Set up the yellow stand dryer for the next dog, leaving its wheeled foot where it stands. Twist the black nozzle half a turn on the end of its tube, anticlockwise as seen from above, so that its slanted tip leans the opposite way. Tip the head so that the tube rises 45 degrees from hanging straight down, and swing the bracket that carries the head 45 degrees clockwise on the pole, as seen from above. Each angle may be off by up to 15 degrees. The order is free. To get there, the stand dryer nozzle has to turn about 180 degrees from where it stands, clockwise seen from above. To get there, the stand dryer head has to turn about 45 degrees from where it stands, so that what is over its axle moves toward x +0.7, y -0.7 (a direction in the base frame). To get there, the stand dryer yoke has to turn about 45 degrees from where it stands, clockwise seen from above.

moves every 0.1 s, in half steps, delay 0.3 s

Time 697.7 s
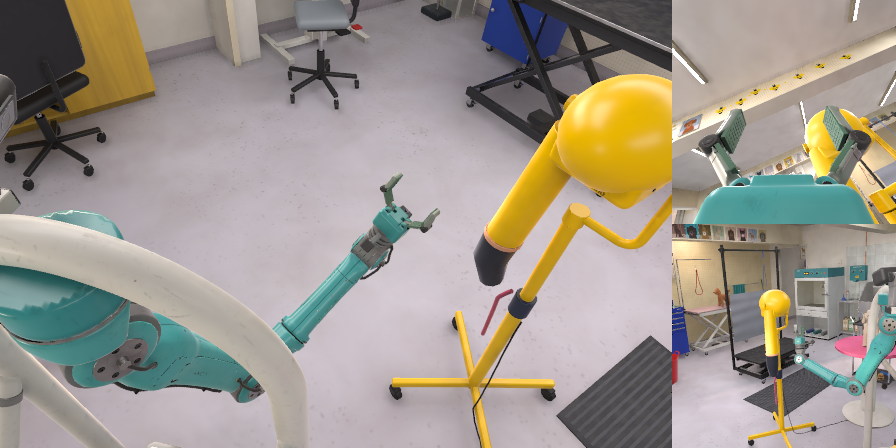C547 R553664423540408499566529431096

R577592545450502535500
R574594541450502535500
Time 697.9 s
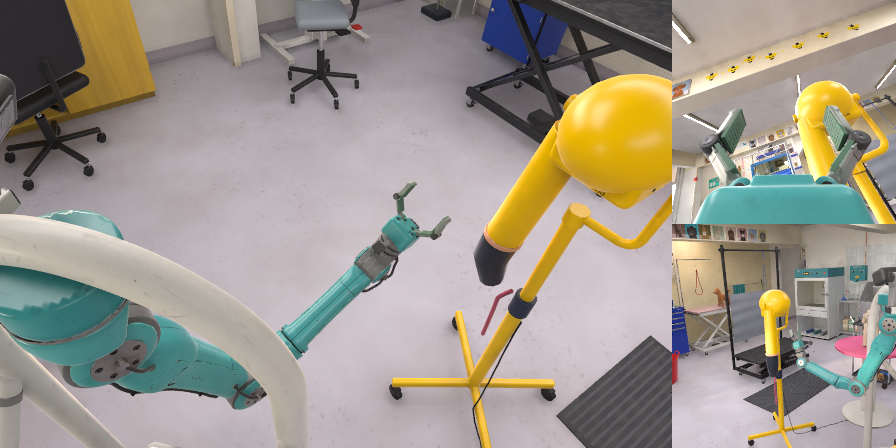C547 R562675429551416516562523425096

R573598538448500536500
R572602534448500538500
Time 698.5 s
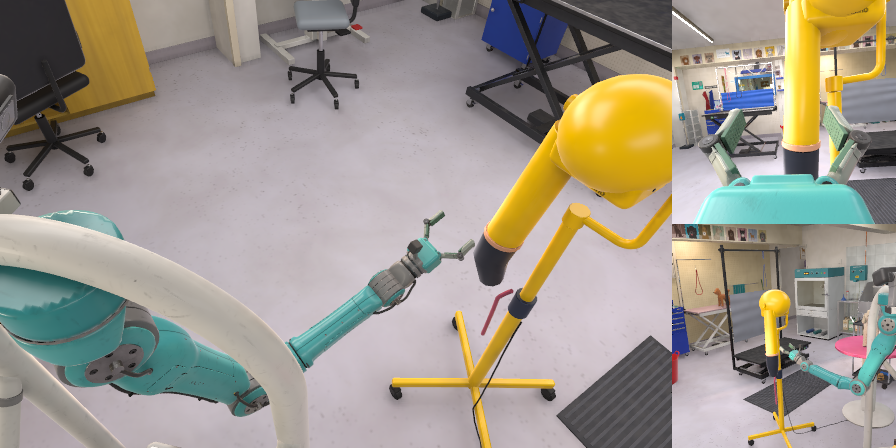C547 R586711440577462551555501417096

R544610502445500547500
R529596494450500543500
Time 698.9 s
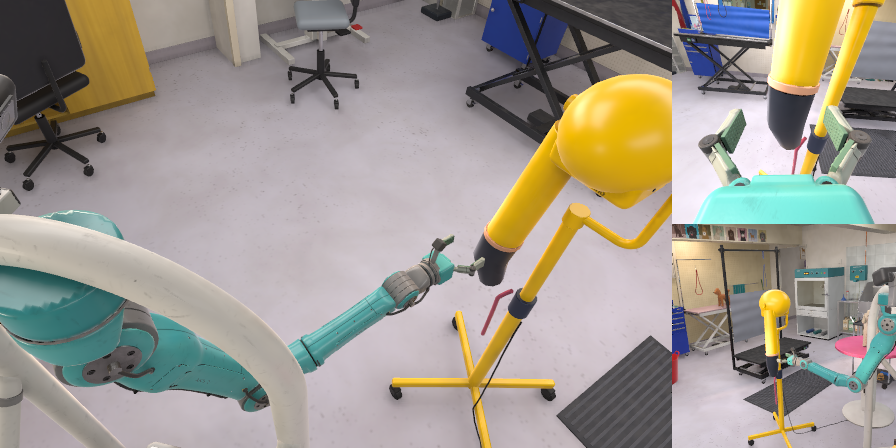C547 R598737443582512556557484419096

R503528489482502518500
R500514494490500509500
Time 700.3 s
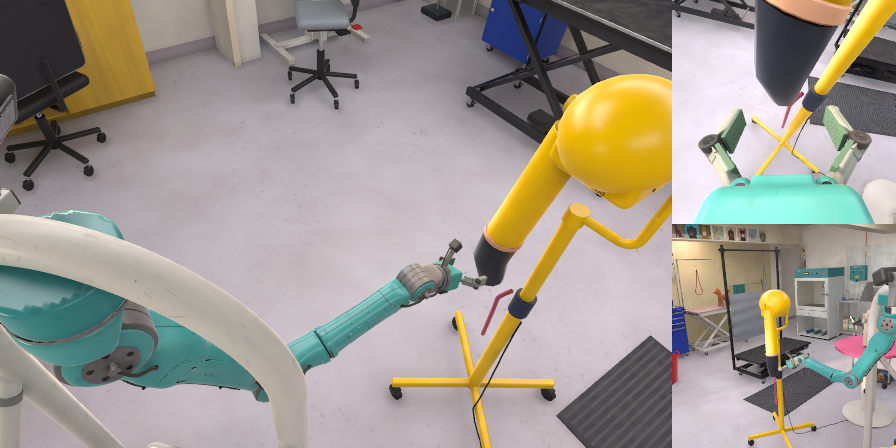C547 R600751440576543549561478424096

R563536540501500498500
R561532539
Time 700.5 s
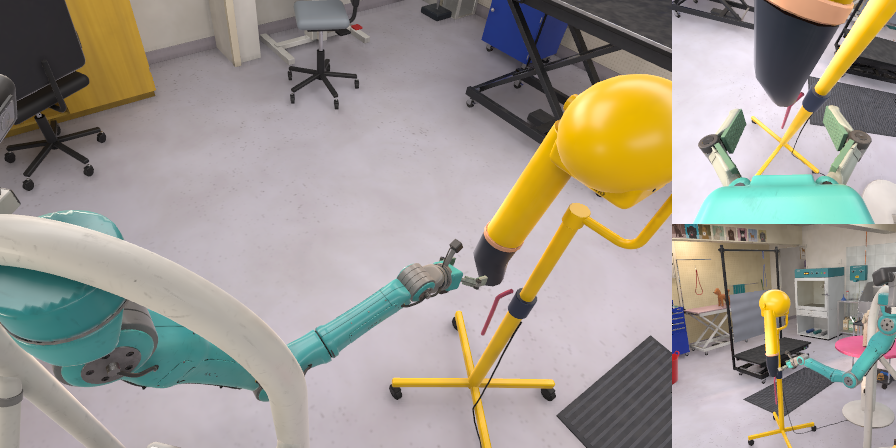C547 R604753442576543548561478424096

R555528534
R543520527
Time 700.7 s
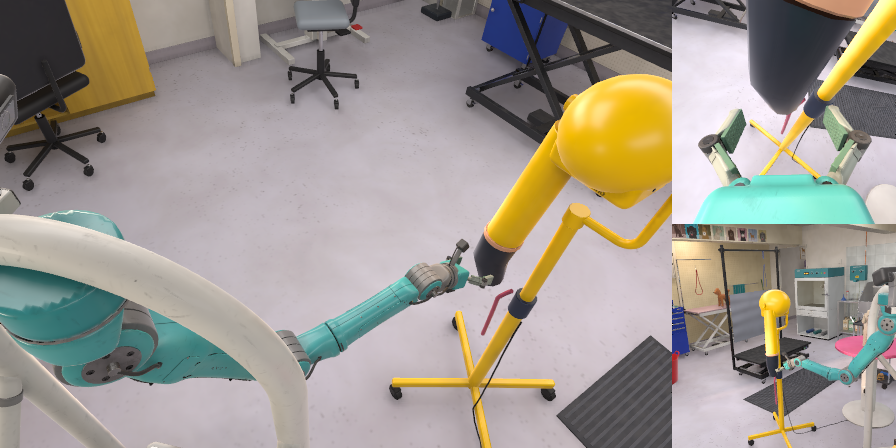C547 R611757447577541548560478423096

R533514520
R520508513
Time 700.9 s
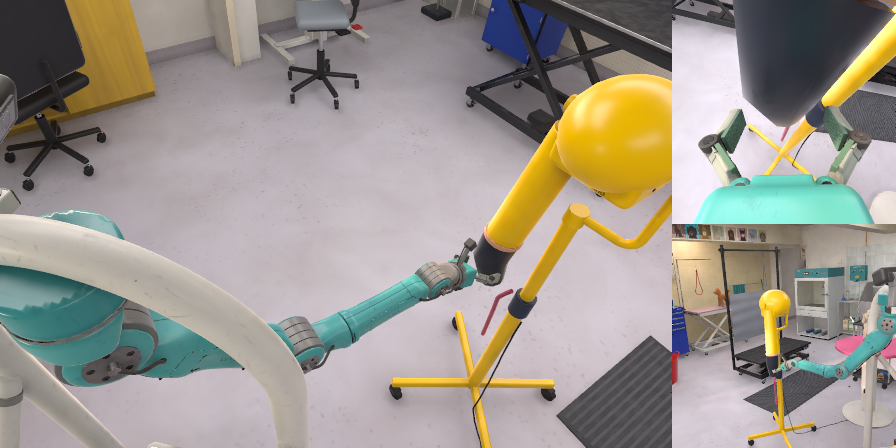C547 R618761451577541548560477423096

R512502507
hold
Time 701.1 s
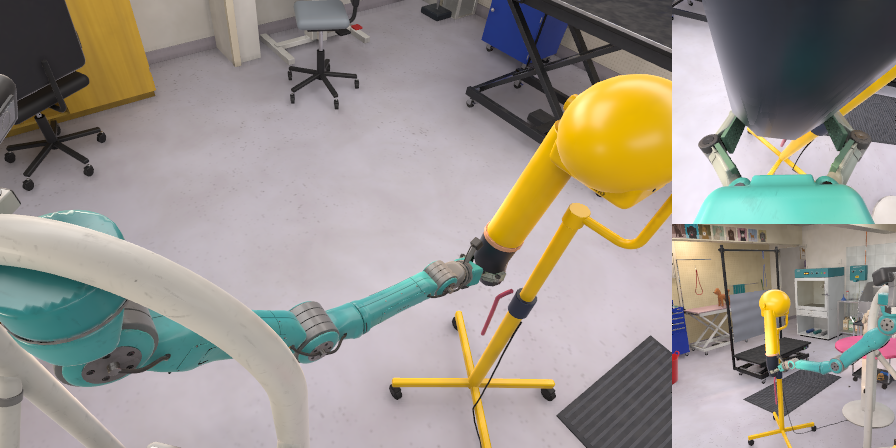C547 R622764454577541548560477423096

hold
hold
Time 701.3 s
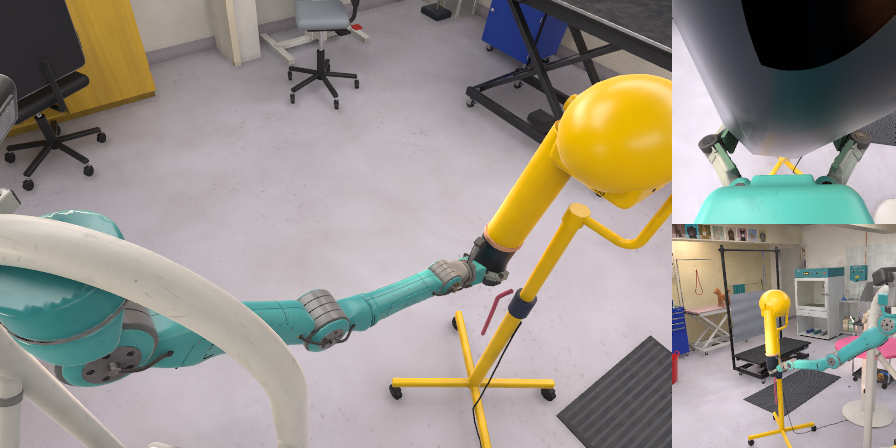C547 R624765455577541548560477423096

hold
R498496499502500499460
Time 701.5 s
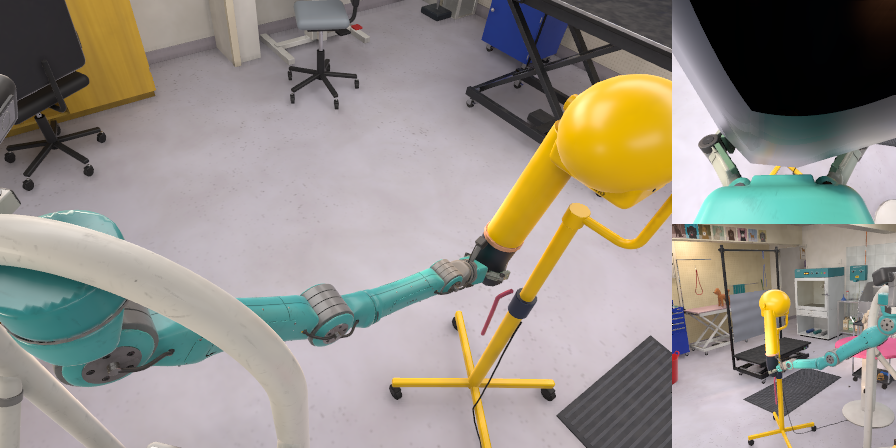C547 R625765455577541548560477423096

R498496499502500499460
R499498498500500500460
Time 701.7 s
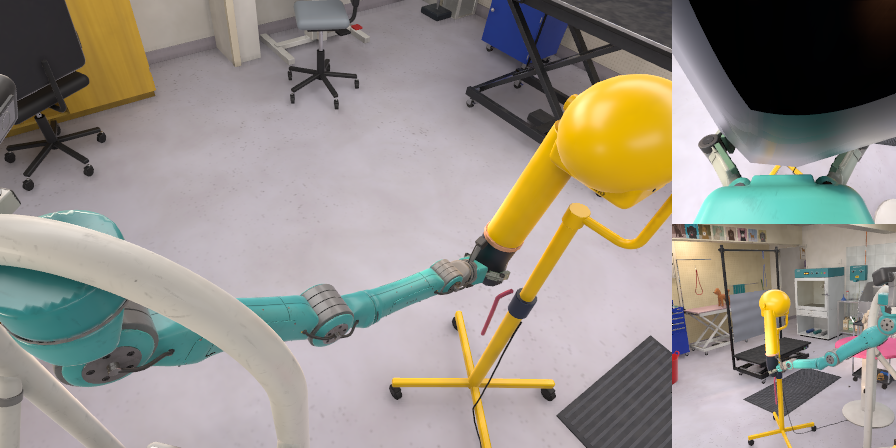C547 R625765455577541548560477423096

hold
R501496498500500500460
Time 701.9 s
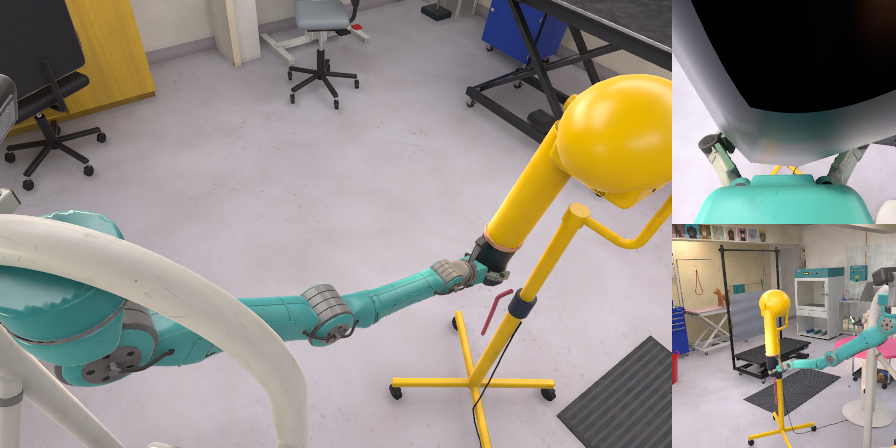C547 R625765455577541549560478423096

R499496498500500500490
R499496498500500500490
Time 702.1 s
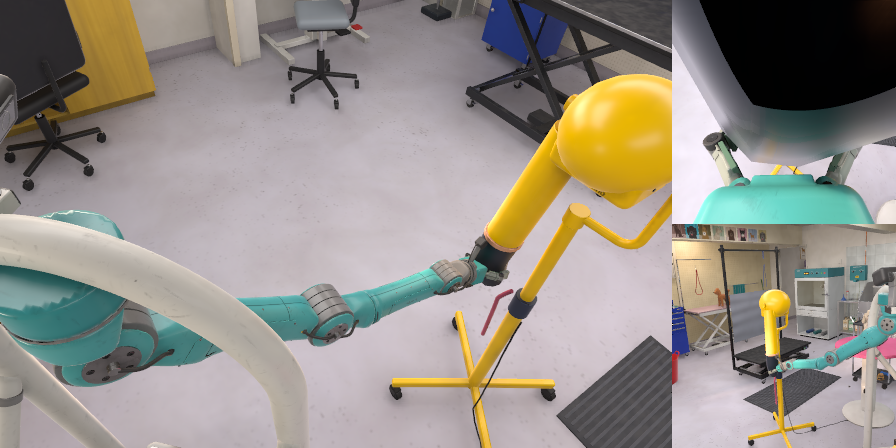C547 R625765456577541549560478423091

R499496498500500500490
hold
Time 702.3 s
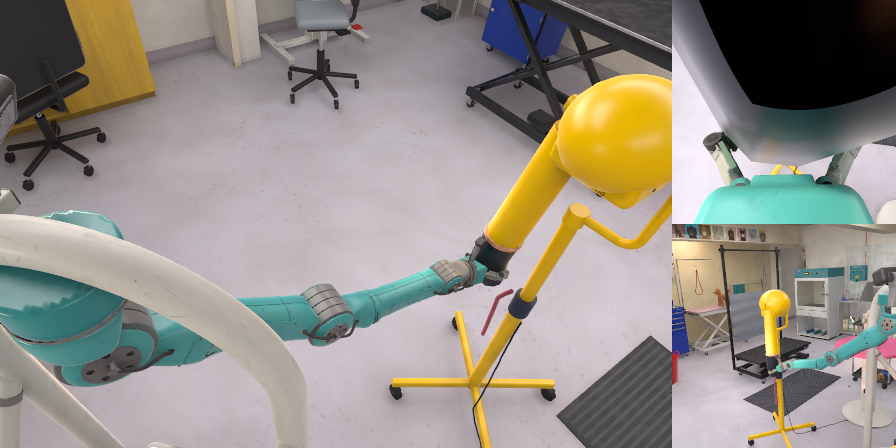C547 R625765456577541549560478423091

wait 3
R499478496494500508500
R496464495490500515500
R492460492493500510500
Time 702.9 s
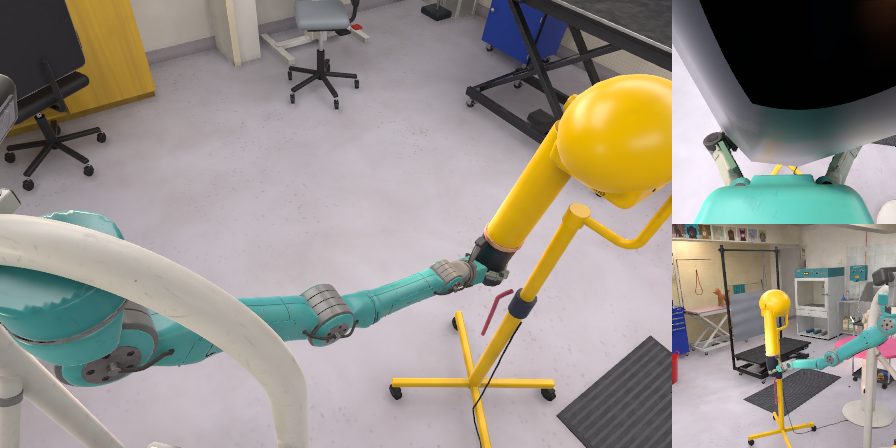C547 R625765456577541549560478423091

R482458488496500507500
R472460481496500509500
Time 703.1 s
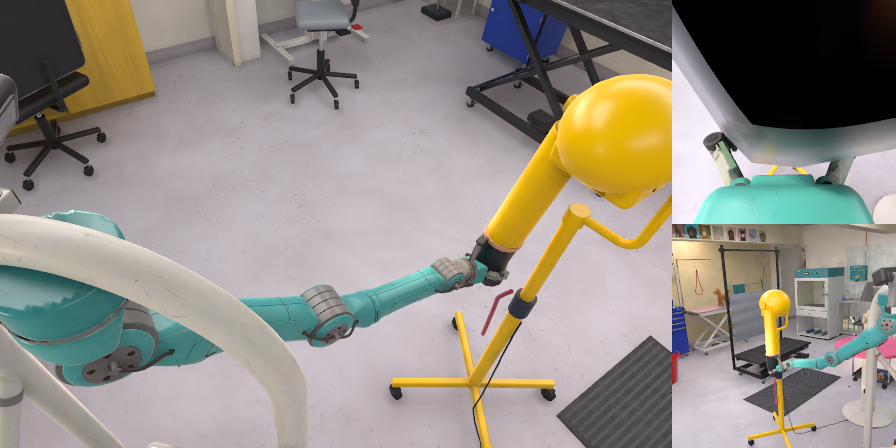C547 R624765455575547546561478424091

R462462475494500510500
R450462469493500512500
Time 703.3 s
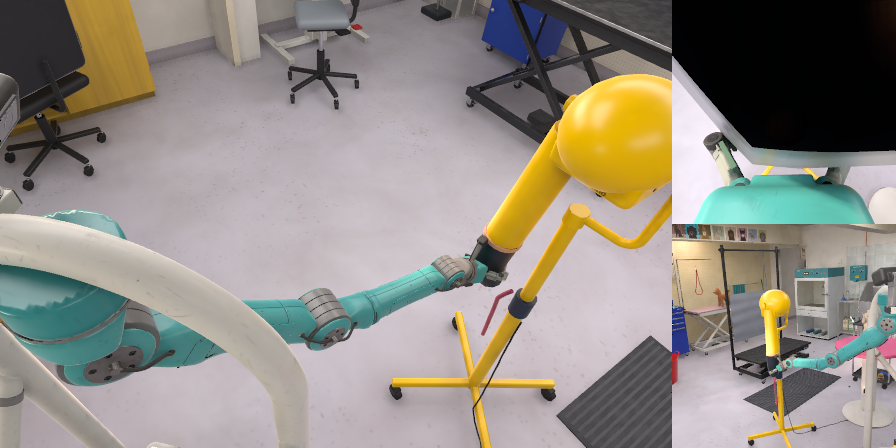C547 R622765454574550545562478424091

R434446458494500514500
R422444451492498515500
